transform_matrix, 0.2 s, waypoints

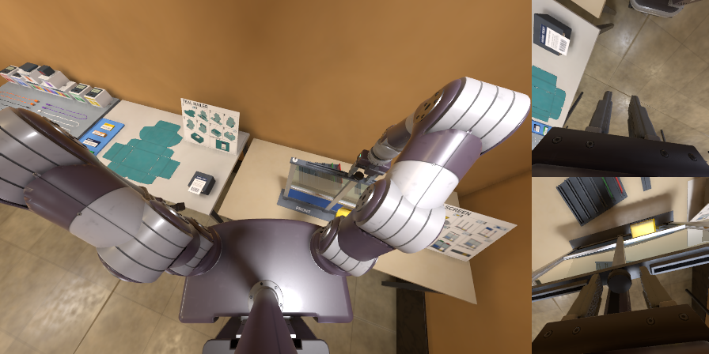R 340 -373 1213, 0 1 -100, -40 -92 -1, 60. L 172 382 1183, 3 22 -98, -100 -1 -4, 28. Base. Head 0 62. Camera 5 -1 1831, 47 0 -88, 0 -100 0
right matrix: 0.916 -0.401 -0.005 0.340 -0.401 -0.916 0.012 -0.373 -0.009 -0.009 -1.000 1.213; gripper: 0.060
left matrix: 0.020 -0.999 0.033 0.172 -0.976 -0.012 0.219 0.382 -0.219 -0.036 -0.975 1.183; gripper: 0.028
base: 0.000 0.000 0.000
head: -0.001 1.081

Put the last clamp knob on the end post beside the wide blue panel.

right matrix: 0.920 -0.392 -0.004 0.340 -0.392 -0.920 0.009 -0.373 -0.007 -0.007 -1.000 1.233; gripper: 0.066
left matrix: 0.018 -0.999 0.027 0.172 -0.975 -0.012 0.221 0.383 -0.221 -0.031 -0.975 1.183
base: 0.000 0.001 0.000
head: 0.001 1.079
